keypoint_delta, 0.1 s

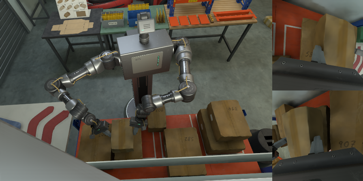R -243 1084 340, 51 83 -24, -86 47 -18, 0. L -72 1081 349, -32 85 -42, -95 -30 11, 0. Base. Camera 1318, -5 84 54, 100 6 0

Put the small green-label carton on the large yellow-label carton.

R505498501505497501506498500 L496498503490494500498498499 B500500500
